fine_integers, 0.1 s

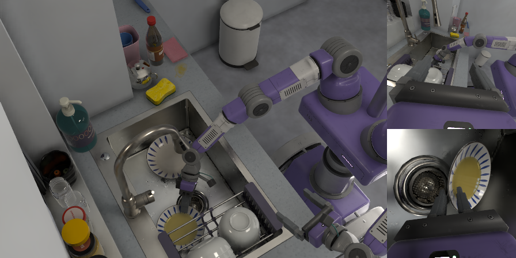R 677 -132 26, 44 45 -78, 54 56 63, 27. L 497 182 478, 13 -94 -33, -99 -15 4, 94. Camera 956 456 1634, -25 -46 -85, -86 51 -2
67750,-13164,2643,10276,25448,9048,2674,49719,18213,47798,15885,-13285,10933,9400

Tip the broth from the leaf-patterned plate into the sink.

67762,-13168,2559,10281,25441,9048,0,49727,18211,47787,15884,-13283,10931,9400
